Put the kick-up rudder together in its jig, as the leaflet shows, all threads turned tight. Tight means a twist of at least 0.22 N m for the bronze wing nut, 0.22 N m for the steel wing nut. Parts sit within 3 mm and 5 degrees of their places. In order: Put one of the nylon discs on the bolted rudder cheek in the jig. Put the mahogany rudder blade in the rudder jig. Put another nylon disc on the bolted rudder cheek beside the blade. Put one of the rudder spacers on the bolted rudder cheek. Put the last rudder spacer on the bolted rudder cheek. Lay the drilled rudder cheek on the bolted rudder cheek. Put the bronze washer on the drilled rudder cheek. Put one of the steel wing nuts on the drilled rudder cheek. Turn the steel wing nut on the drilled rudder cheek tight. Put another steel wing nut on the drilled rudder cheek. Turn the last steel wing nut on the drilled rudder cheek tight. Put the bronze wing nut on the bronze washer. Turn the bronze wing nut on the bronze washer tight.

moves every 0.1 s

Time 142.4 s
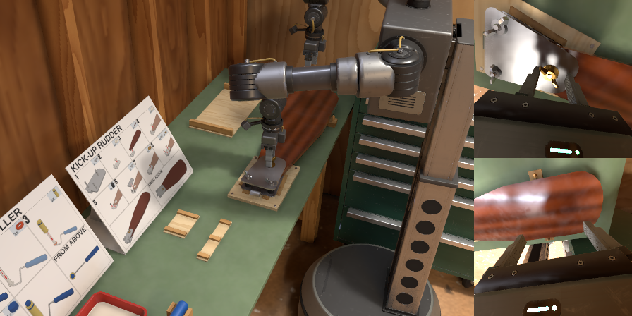C537 R574736704500600500533500594110e599648755 L530770606500600499522501598048e510670558

L485500518500494500500
L495500520500494500500
L503500521500494501500
L511500517500493501500
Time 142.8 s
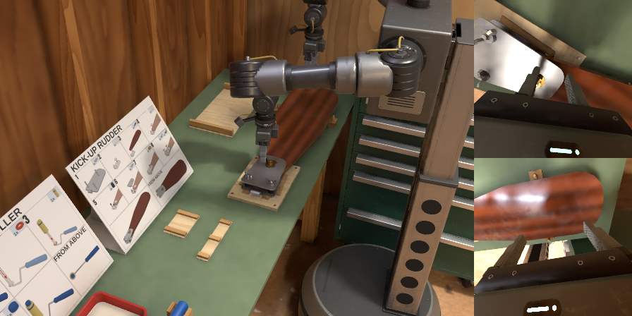C537 R573736704500600500533500594110e599648755 L526770613500600499514501599048e510670563

L518500511500493500500
L523500504500494500500
L526500499501494500500
L524500492501494500500
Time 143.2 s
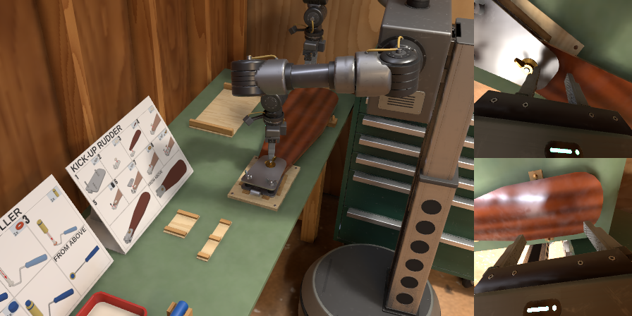C537 R573736704500600500533500594110e599648755 L534770615499600499505501600047e511672568

L516500485500493499500
L506500480500493499500
L498500479500494500500
L490501480500494500500
